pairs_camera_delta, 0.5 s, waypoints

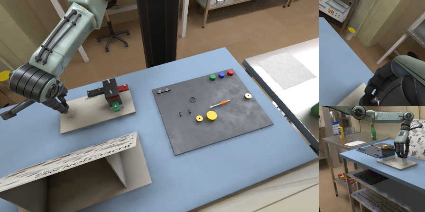R -368 -1 624, 3 53 85, -60 -67 44, 28, tips 18 33 148, 31 80 150, 7 80 149, -13 52 67. Base. Camera 600, -4 -53 -85

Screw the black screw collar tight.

position x=+1 y=-1 z=+0 rotation rx=+0.4 ry=-0.8 rz=-2.2 grip=+3 thumb thumb_x=+0 thumb_y=-1 thumb_z=+0 index index_x=+0 index_y=+2 index_z=+0 middle middle_x=+0 middle_y=+2 middle_z=+0 ring ring_x=+0 ring_y=+0 ring_z=+0 | base forward=+0 left=+0 turn_left=+0.0
